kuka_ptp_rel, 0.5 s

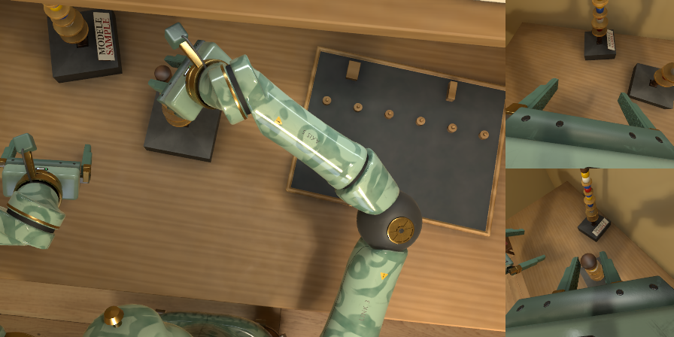R joints 129 18 -79 78 -97 77 -21, 627 51 310, 32 62 -71, 89 -45 1, 36. L joints 149 54 -102 138 118 -117 118, 503 248 218, 64 24 -73, 8 -97 -24, 110. Torso joints 145. Base. Camera 323 -121 1154, 19 2 -98, 10 -100 0

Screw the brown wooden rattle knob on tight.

R: PTP_REL {A1 -0.73, A2 -10.00, A3 -0.27, A4 -28.23, A5 12.80, A6 22.84, A7 -53.99}
L: PTP_REL {A1 0.08, A2 -0.14, A3 -0.02, A4 0.01, A5 0.09, A6 -0.04, A7 0.13}
